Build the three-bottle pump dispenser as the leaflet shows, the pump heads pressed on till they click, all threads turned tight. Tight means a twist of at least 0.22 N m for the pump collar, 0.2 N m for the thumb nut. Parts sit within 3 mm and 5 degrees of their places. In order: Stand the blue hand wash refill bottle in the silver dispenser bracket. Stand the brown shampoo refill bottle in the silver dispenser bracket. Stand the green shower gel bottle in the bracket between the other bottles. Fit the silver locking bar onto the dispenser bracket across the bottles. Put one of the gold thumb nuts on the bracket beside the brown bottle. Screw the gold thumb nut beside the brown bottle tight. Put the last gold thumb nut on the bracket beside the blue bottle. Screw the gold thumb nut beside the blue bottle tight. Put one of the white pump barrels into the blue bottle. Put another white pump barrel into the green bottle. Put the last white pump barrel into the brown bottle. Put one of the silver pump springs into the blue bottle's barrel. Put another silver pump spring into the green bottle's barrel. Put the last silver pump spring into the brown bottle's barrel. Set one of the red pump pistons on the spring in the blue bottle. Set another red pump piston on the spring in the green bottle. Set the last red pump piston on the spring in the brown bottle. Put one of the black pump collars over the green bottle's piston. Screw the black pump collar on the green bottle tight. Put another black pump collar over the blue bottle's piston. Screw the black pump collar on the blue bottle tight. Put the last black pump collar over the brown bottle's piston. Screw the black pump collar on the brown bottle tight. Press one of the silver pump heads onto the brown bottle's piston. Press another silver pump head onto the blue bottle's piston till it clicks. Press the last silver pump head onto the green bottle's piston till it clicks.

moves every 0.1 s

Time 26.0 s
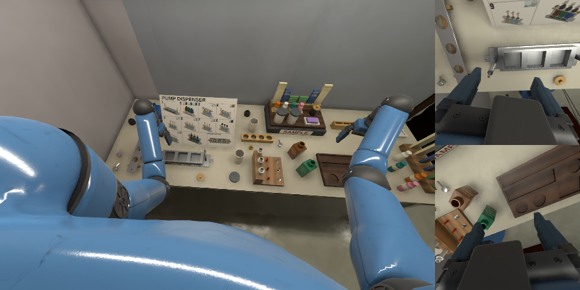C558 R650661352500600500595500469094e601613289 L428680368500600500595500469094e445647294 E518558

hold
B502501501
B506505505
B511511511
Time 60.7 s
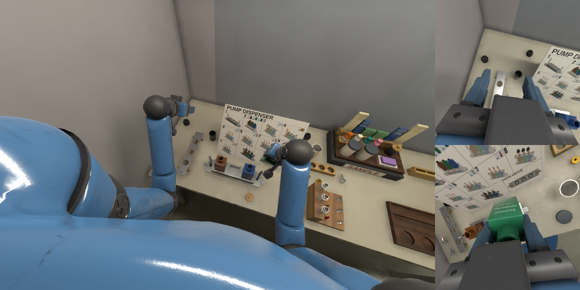C558 R554656331501592539585520451053e555652245 L466635381519571568596500473061e453650285 E518558

R449509516496491503500
R450513515493491502500
R453520514491491500500
R457527513489491499500
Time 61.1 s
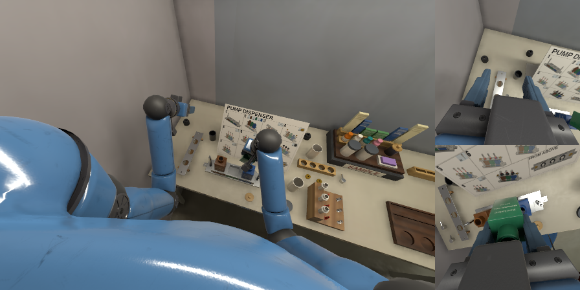C558 R533663338496596528591515461053e551650253 L466635381519571568596500473061e453650285 E518558

R464536511488491498500
R472541508487492497500
R482541504487494497500
R491537502487496497500
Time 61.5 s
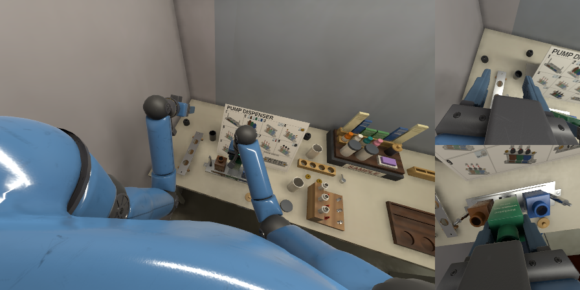C558 R523681340498600508595504468053e546646262 L466635381519571568596500473061e453650285 E518558

R496530500491498497500
R499521500495499498500
R500511500
hold
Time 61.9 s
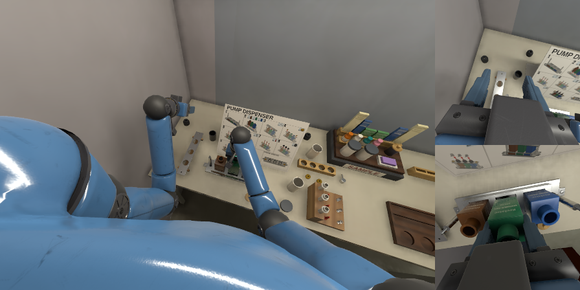C558 R522689341501600501595500470053e544645265 L466635381519571568596500473061e453650285 E518558

hold
R501503500499501500500
R501507500
R500507500
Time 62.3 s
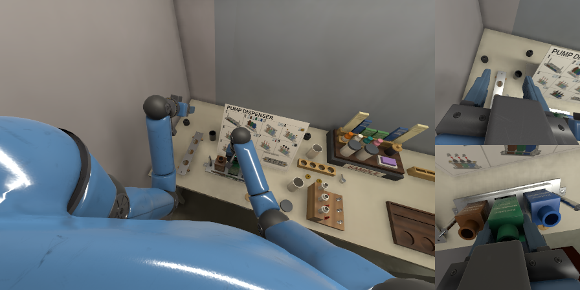C558 R522691341501600500595499469053e544645265 L466635381519571568596500473061e453650285 E518558

R500508499
R500510499
R500513500
R500517500
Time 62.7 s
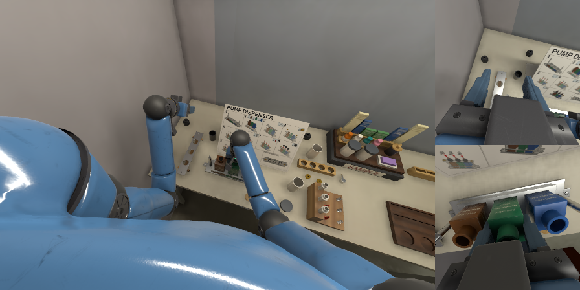C558 R522696341501600500595499469053e545645265 L466635381519571568596500473061e453650285 E518558

R500518500
R500511499
hold
hold
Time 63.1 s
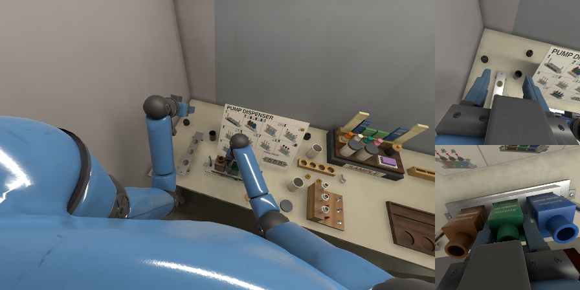C558 R522700341501600500595499469053e545645264 L466635381519571568596500473061e453650285 E518558

R500500500500500500510
R500500500500500500508
hold
hold
hold
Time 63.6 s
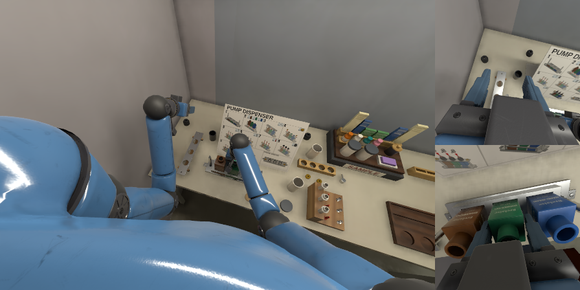C558 R522700341501600500595499469061e545645264 L466635381519571568596500473061e453650285 E518558

hold
R500492500 L499508499498500501500
R500478500 L498523497493500502500
R502464500502500499500 L498537495489501503509
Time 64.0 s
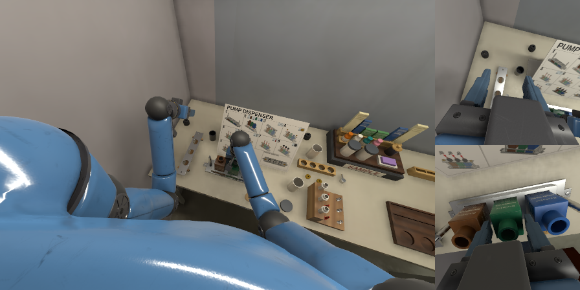C558 R522694341501600501595499469061e545645264 L465642381518576563596500473061e453650284 E518558

R504454501505501498500 L497547495486501505500
R508451501509501497500 L496553494484501505500
R514451501512500497500 L496554493483500505500
R522454501513500498500 L496553493483500505500
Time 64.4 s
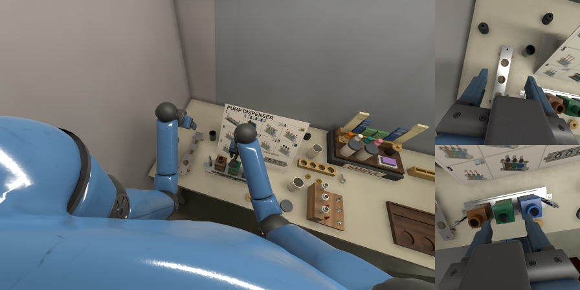C558 R527672341504599516595501468061e545646262 L464665378512590542596500472070e454651283 E518558

R528458500514501498500 L496552493484501505500
R534464499514501497500 L496552493484501505500
R540469499513501496500 L496552493483501505500
R544474497510501496500 L496550493484501505500
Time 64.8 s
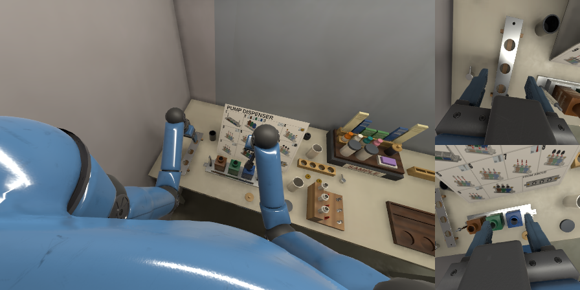C558 R543657341509593535594504467061e549648257 L462689375506598518595500470070e454650286 E518558

R547479496507501496500 L496547493485501505500
R550483495505501495500 L497538495488501504500
R551485494504501495500 L498527496491500503500
R551486494504500496500 L499516497495500502500
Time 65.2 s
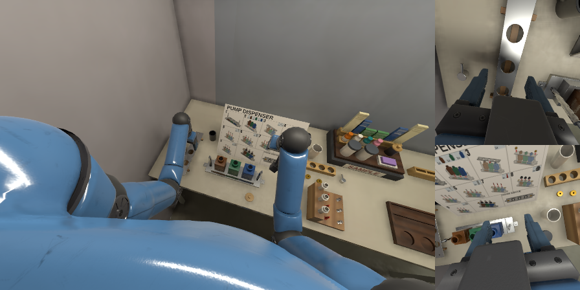C558 R565649338515590542594500467061e555650254 L460704373500600501595500469070e455648292 E518558

R551486494506500496500
R551485494508501496500
R550484495509501497500 L500499500500500500500
R550485495509501497500
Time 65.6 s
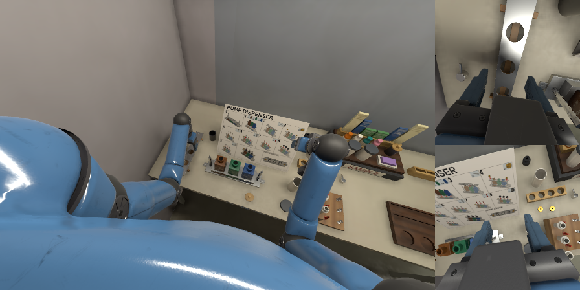C558 R587643336519583552594500466061e561650251 L460705373500600500595500469070e455648293 E518558

R550486495510500496500
R549486496510500496500
R546485496509501497500
R538488496507501497500
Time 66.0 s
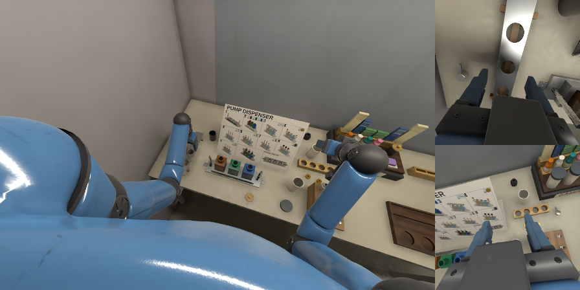C558 R608637334523574563594500466061e566650249 L460705373500600500595500469070e455648293 E518558

R528492497505501498500
R516495498503500499500
R506497499
hold
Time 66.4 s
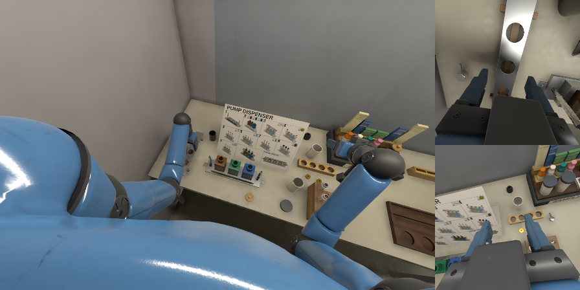C558 R614635333524571566594500466061e569650248 L460705373500600500595500469070e455648293 E518558

hold
hold
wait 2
R500501500
hold
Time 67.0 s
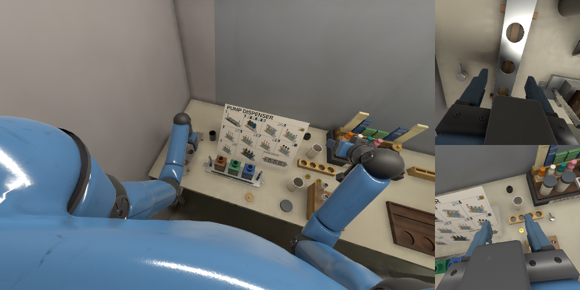C558 R614635333524571566594500466061e569650248 L460705373500600500595500469070e455648293 E518558

hold
hold
L500510499
L500521499500500499500
L500525499
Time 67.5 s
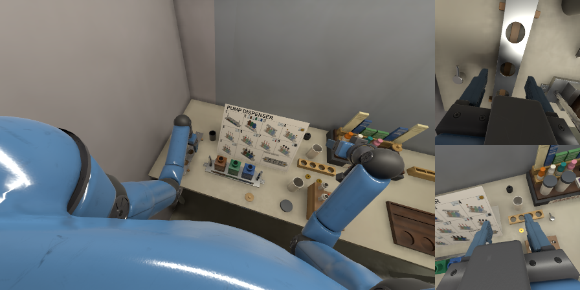C558 R614635333524571566594500466061e568650248 L460710373500600500595500469070e455648293 E518558

L500523500
L500518500
L500513499500501500473
L500507499
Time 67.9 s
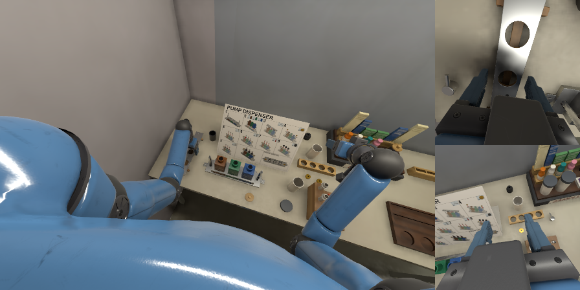C558 R614635333524571566594500466061e569650248 L460718372501600500595499469070e455647294 E518558

L500503500
hold
hold
hold
hold
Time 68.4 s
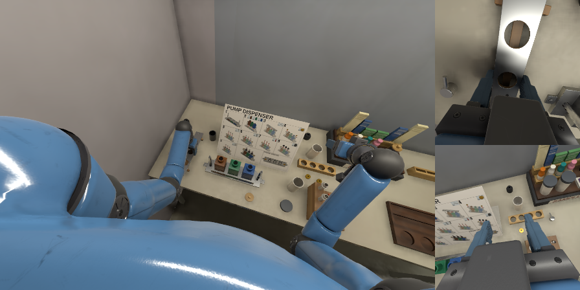C558 R614635333524571566594500466061e569650248 L460719372501600500595499468050e455647294 E518558

L500484499500499500490
L501467499
L503452497
L506444492500501500500
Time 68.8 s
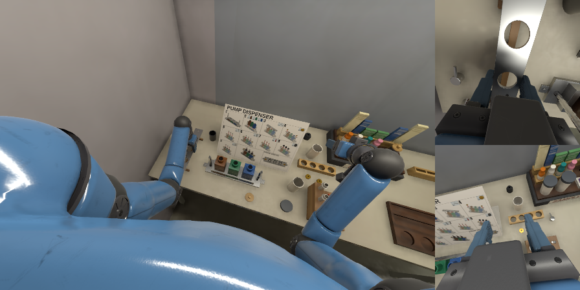C558 R614635333524571566594500466061e569650248 L461706372501600500595499469049e455648292 E518558

L512444483500503500500
L519450475501507500500
L527464466504519500500
L534478459506532500500
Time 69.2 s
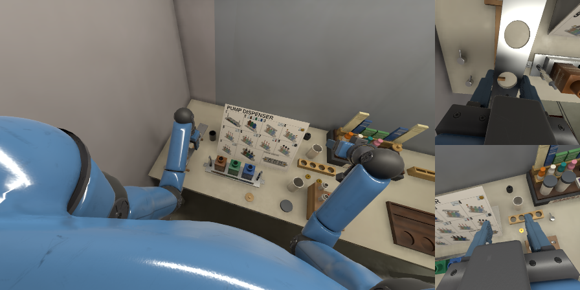C558 R614635333524571566594500466061e569650248 L469686361501600503590501456049e456650284 E518558

L540488458505538500500
L545493461503540500500
L552495469503540501500
L557496478503539501500
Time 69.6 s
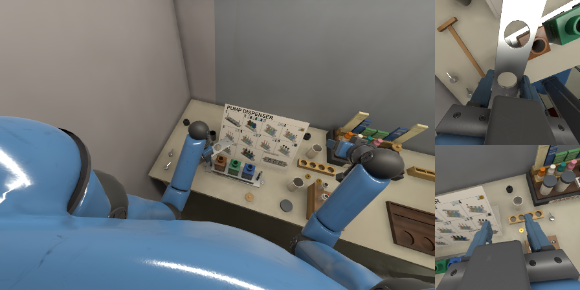C558 R614635333524571566594500466061e569650249 L488682345503600509550506413049e457653272 E518558

L560496488501539501500
L561497495500539501500
L556502497498536503500
L547506498496532504500
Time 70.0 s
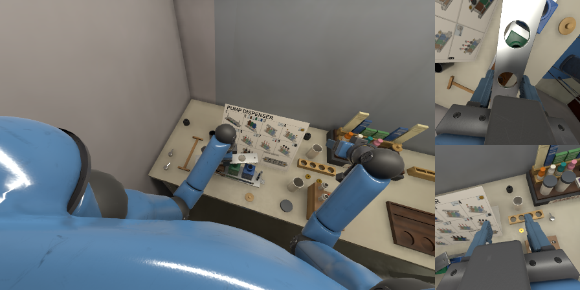C558 R614635333524571566594500466061e569650248 L513681341504600506495507400049e465651278 E518558

L531510498495524504500
L517512499496515503500
L506508499498508502500
hold
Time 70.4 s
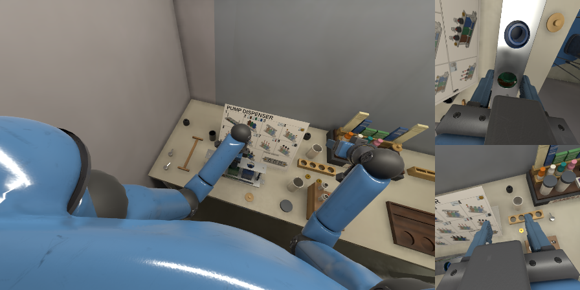C558 R614635333524571566594500466061e568650248 L522686341500600500470500405049e471649283 E518558

hold
L500499500
hold
L501500499
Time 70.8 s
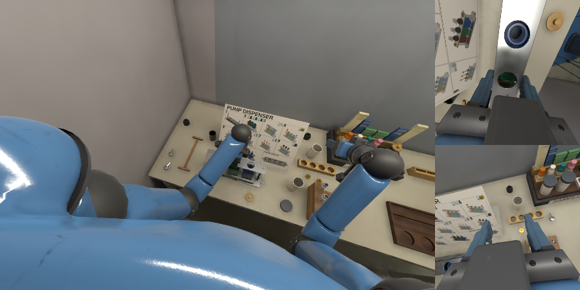C558 R614635333524571566594500466061e568650248 L522686341500600500469500405049e471649283 E518558

L500502498500500499500
L499503498
L499502499
L500503500
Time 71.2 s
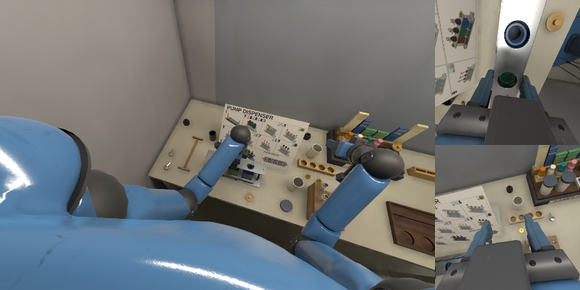C558 R614635333524571566594500466061e569650248 L522687340501600500469500405049e471649282 E518558

L501504500
L500504500
L500504500
L500505500
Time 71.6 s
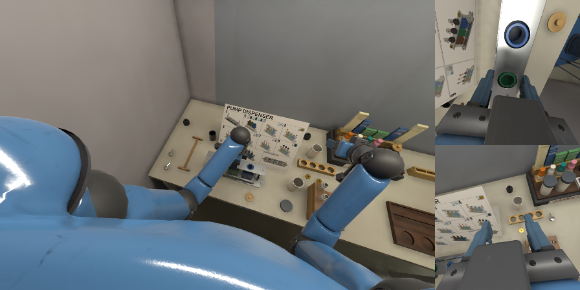C558 R614635333524571566594500466061e568650248 L522690340501600500469500405049e470649282 E518558

L500505499
L500504499
L500504500
L500505500
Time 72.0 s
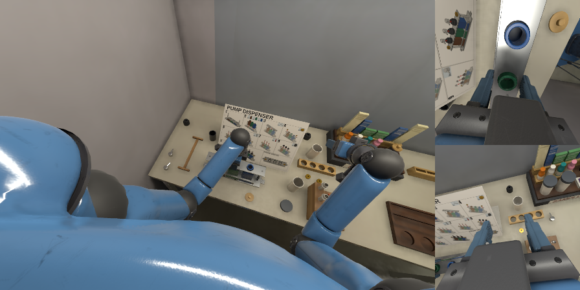C558 R614635333524571566594500466061e569650248 L523692340501600500469500405049e470649282 E518558

L500505500
L500504499
L499504499
hold
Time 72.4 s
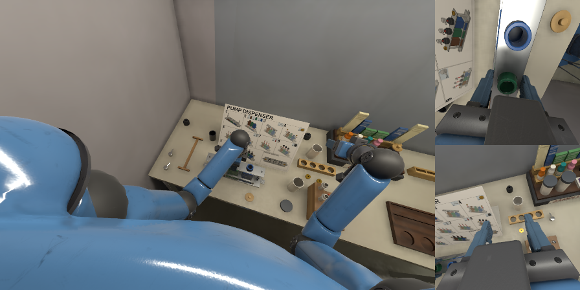C558 R614635333524571566594500466061e569650248 L522694340500600500469500405049e470649281 E518558

L500500500
hold
hold
L500501500500500500511
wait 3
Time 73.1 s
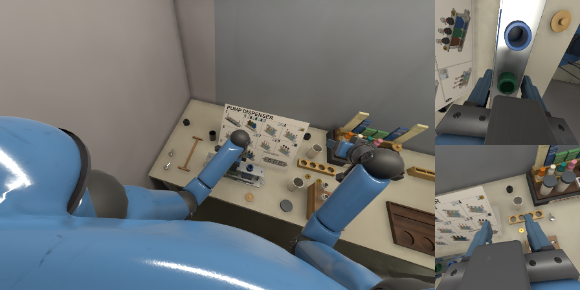C558 R614635333524571566594500466061e569650248 L522694340500600500469500405060e470649282 E518558

hold
hold
L500493500
L500481500501500499500
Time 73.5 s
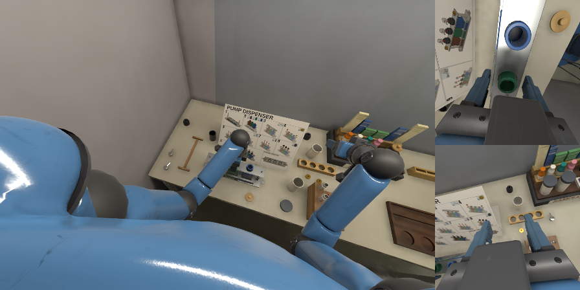C558 R614635333524571566594500466061e569650248 L522692340501600500469500405060e470649282 E518558

L501471501503500497500
L501466501506500495500
L501469501506500494484
L501477501505500496500
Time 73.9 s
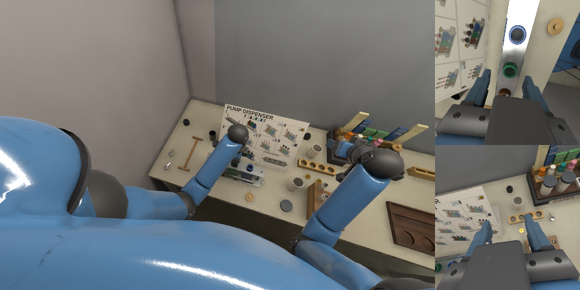C558 R614635333524571566594500466061e569650248 L523679341508599508469510405060e469650281 E518558

L501486501503500498500
hold
hold
hold
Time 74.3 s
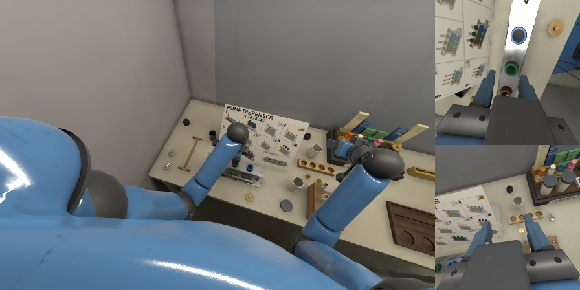C558 R614635333524571566594500466061e568650248 L523677341509599510469512406044e469650280 E518558

hold
hold
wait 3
B502494500
B507483500
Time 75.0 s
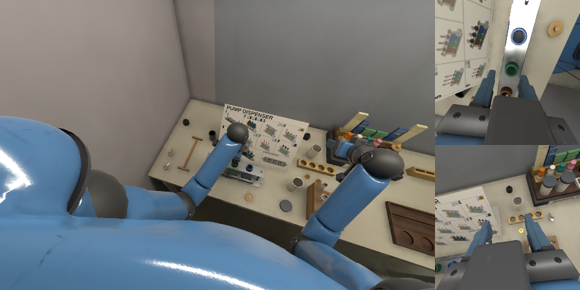C558 R615635333524571566594500466061e569650248 L524677341509599510469512406044e470650280 E518558

B512471500
B516461500
B519452500
B522446500
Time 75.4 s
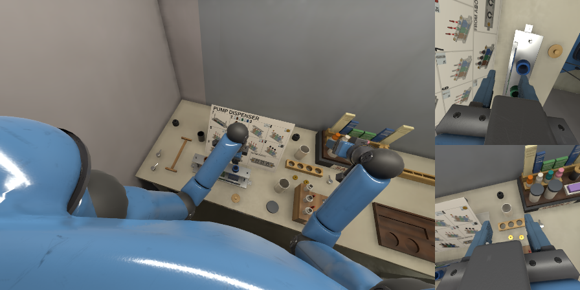C558 R614635333524571566594500466061e565650248 L523677341509599510469512406044e466650280 E518558

B524443500
B524443500
B523445500
R498499500 B521449500
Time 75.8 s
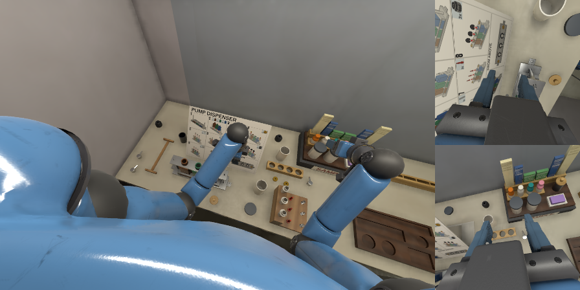C558 R614635333524571566594500466061e565650248 L523677341509599510469512406044e465650280 E518558

B518455499
B515463499
B511474500
B506485500
